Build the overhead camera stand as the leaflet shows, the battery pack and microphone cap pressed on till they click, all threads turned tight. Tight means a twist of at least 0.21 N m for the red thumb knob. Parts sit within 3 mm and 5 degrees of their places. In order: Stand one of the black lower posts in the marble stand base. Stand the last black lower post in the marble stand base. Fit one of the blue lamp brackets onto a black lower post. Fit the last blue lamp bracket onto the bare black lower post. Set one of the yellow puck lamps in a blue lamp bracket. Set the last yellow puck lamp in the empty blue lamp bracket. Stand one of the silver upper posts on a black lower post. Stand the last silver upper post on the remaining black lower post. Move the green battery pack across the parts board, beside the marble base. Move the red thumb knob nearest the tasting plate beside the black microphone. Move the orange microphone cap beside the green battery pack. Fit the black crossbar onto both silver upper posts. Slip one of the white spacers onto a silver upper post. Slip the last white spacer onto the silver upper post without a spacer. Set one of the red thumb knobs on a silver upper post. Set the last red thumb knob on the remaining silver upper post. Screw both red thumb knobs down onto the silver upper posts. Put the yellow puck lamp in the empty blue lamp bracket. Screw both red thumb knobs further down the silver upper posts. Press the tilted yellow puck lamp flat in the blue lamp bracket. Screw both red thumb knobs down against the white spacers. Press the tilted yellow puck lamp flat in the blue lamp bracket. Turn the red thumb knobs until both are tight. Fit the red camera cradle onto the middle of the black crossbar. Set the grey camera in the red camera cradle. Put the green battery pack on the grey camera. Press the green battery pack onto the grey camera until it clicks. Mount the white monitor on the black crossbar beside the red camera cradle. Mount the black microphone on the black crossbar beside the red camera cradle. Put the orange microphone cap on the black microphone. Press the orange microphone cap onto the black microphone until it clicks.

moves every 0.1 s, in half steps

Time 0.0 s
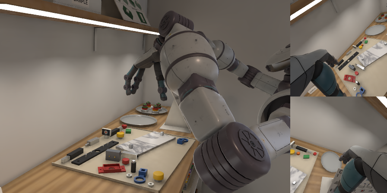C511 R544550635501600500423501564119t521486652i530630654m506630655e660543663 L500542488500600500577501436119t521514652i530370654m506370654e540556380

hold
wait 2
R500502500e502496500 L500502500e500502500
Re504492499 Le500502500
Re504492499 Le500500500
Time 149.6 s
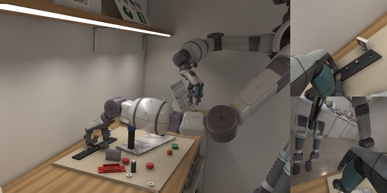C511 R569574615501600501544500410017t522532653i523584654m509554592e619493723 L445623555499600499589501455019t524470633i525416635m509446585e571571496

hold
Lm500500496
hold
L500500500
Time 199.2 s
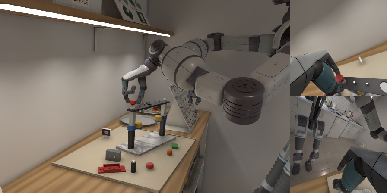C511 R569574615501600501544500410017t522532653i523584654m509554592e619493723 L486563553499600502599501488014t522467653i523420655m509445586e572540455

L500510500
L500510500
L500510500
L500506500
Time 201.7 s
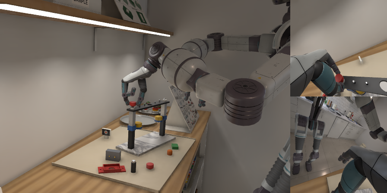C511 R569574615501600501544500410119t522486652i534628654m509630655e619493723 L486565553499600502599501489016t521468653i523419655m509445586e573541455

R498500498500502500500t500508502i500498501m500499500 L500500500t501501500i500499500
R494504489500506500500t500511502i500495501m500495500 L497490493500502500500t500503500i499497500
R486508477500510500500t500513501i500492500m500492500 L493480482500504500500t500506500i499493500m500500501
R477514459500518500500t500512500i500491500m500490500e475502479 L486474463500508500500t500505500m500500503
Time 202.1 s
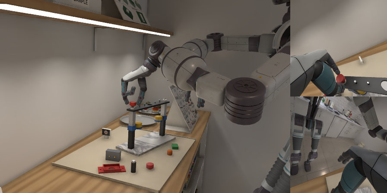C511 R567575613501600501540500408106t522497653i533622655m509625655e617493722 L485563552499600501599501487021t521471653i523416655m509445586e573540454

R468520443500526500500t499511500i500491499m500489500e467500472 L480476443500512500500t500502500m500501504
R460524428500532500500t499510500i500490500m500489500e456500464 L475476424498516500500t500499500m500501504
R456528419500534502500t500511500i500490500m500489500e451500457 L473480414498518500500i500500499m500500503
R454528416498536502500t500511500i500490500m500489500e448496452 L472480418500518500500m500499503
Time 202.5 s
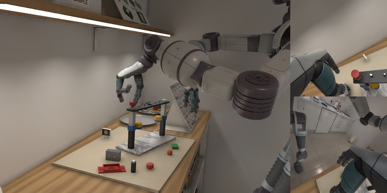C511 R560580599502600501519501402079t521511653i533609655m509611655e608493714 L480559537499600500597501477024t522473653i522412655m509446591e578533445

R452524416498538502500t500511500i500490500m500489500e449488446 L476480431500516500500
R454528416498538502500t500509500i500489500m500489500e446486439 L483490450500512500500
R452526416499538504500t500508500i500489500m500490500e443476433 L486488465500508500500
R454528416500538502500t500501500i500495500m500490500e443470425
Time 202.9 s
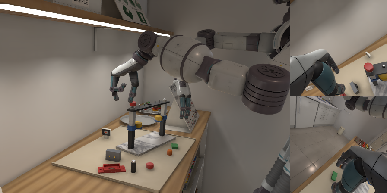C511 R549586582502600501492501400053t521523653i533595655m509597655e596490701 L476555526499600500595501467024t522473653i522412654m509445593e582527440

R454528416498536502500t500501500i500495500m500495500e442464416 L497500493
R452524416498536502500t500498500i500499500m501500500 L498498500500500502500
R456530417500536502500t500505499i500496499m500499499e449486411
R456528415500538502500t500501500i500498500m500498500e463544434
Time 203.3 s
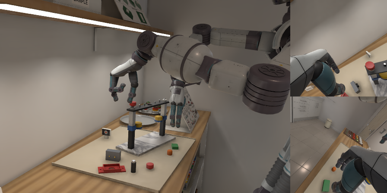C511 R540592564502600501466502406048t521524653i533591655m509593654e584484682 L476555525499600499594501467024t522473653i522412654m509445593e582527439

R454528416499538504500t500502500m500499500e473584448
R451528420499538504500t501508499i500495499m500496499e474584442
R450528418499538504500t500501500i501500500m500499500e474568430
R450528416500538502500i500501500e475564422
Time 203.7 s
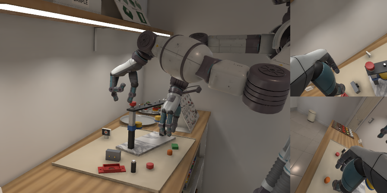C511 R530598547502600501441502419038t522529653i534587654m509589654e578500669 L476555525499600499594501467024t522473653i522412654m509445593e582527439

R453528414500538502500e478562417
R454530416500538502500i500501500e483568414
R452528416499538504500e495596414
R452530418501538504500e508626412
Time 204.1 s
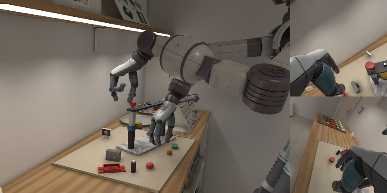C511 R520604529502600500422502438043t521526653i534590654m509590654e575514651 L476555525499600499594501467024t522473653i522412654m509445593e582527439

R453530420501538504500e519636404
R459528425501534504500e526620403
R463524434501530504500e529596406
R474520453500524502500e526570423
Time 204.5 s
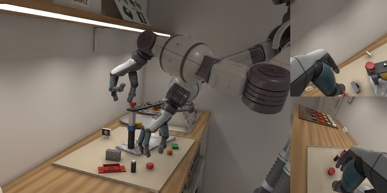C511 R511609513502600500409502458043t521526653i534590654m509590654e579539631 L476555525499600499594501467024t522473653i522412654m509445593e582527439

R483514469500516502500e518540446
R490506486
hold
R500502502502502502500
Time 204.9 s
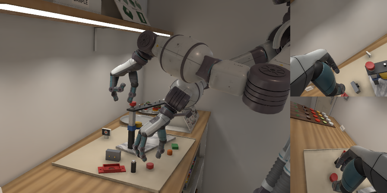C511 R508611509501600500406501465043t521526653i534590654m509590654e582543624 L476555525499600499594501467024t522473653i522412654m509445593e582527439

hold
hold
hold
hold
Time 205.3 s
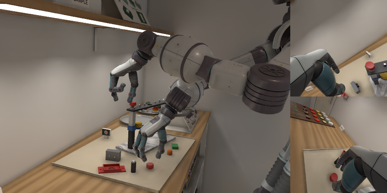C511 R509611509501600501406501466043t521526653i534590654m509590654e582543623 L476555525499600500594501467024t522473653i522412654m509445593e582527439

R500510500
R500522500498498500500
R500530500
R500532500t500502500i500499500m500499500
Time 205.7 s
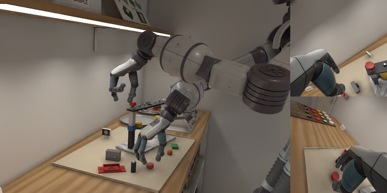C511 R509615509501600500406501465043t521526653i534590654m509590654e583546623 L476555525499600499594501467024t522473653i522412654m509445593e582527439

R500528498t500505500i500495500m500495500
R500522500
R500512500t500504500i500495500m500495500
Rt500504500i500495500m500495500
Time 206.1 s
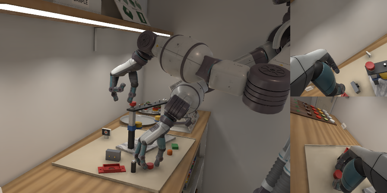C511 R509619509501600500406501465033t522531653i534585654m509585654e584548622 L476555525499600499594501467024t522473653i522412654m509445593e582527439

Ri500495500m500495500
Rt500504500i500495500m500495500
Rt500504500i500495500m500495500
Rt500499500i500495500m500495500
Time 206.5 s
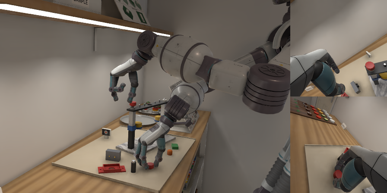C511 R509619509501600500406501465025t522534653i534579655m509579655e584548622 L476555525499600499594501467024t522473653i522412654m509445593e582527439

Rt500502499i500499499m500499499
R500498500t500507498i499499499m500499499
R500488500t501513497i499498499m500498498
R498474500m500496498e491484504
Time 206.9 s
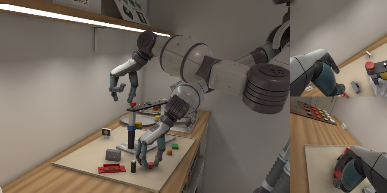C511 R509619509501600500406501465023t522535653i534579654m509579654e584548622 L476555525499600499594501467024t522473653i522412654m509445593e582527439

R500464500t501509498i499495499e489478506
R500464500m500495498
R500478500
hold
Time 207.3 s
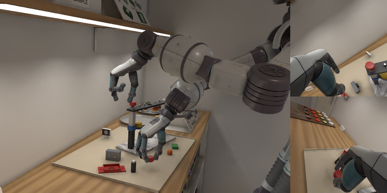C511 R508612509501600500406500465022t522536653i533579654m509579654e582544624 L476555525499600500594501467024t522473653i522412654m509445593e582527439

R500500500
hold
hold
hold
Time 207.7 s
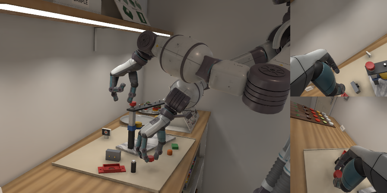C511 R508612509501600500406501465022t522536653i533579654m509579654e582544624 L476555525499600500594501467024t522473653i522412654m509445593e582527439

R500484500t500507499i500497499m499496499
R500464500t500505499m499497499
R500438502t500504499i500498499
R501420506m500498500e483462517
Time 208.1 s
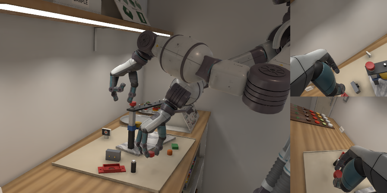C511 R508605509501600500406501465023t521535653i534578654m509579654e581542625 L476555525499600500594501467024t522473653i522412654m509445593e582527439

R504406521t500503500i500499500e480454533
R507404542e484454552
R513412565m500498499e491462574
R515424584t500503499m500499499e496468587
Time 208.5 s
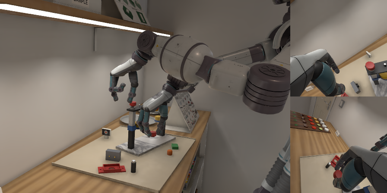C511 R510585517500600500406500465024t521535653i534579655m509579655e577532636 L476555525499600500594501467024t522473653i522412654m509445593e582527439

R519442595e505478598
R520450601e510480601
R520460605500498498500e518482603
R521466607e526484604
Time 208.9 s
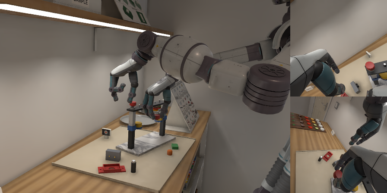C511 R514574538500600499407500464024t521535653i534579655m509579654e580528657 L476555525499600500594501467024t522473653i522412654m509445593e582527439

R523472610t500502500e530488603
R522478612e536488602
R522480614e541488601
R522476612i500499500e545484598
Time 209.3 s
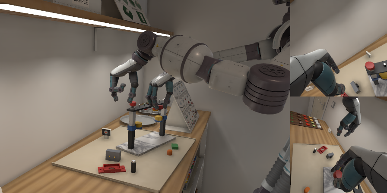C511 R519569561500600499407500464024t521534653i534579655m509579654e587526679 L476555525499600500594501467024t522473653i522412654m509445593e582527439

R522480612500498498500e552486597
R522480612e554484593
R520480611e557484588
R522482606e560484582
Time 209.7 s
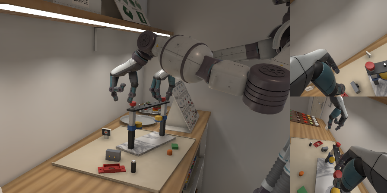C511 R523564584500600499407500463024t521534653i534579655m509579654e599523698 L476555525499600500594501467024t522473653i522412654m509445593e582527439

R519486597e558484572
R517492584
R513502563500498498500
R507508540
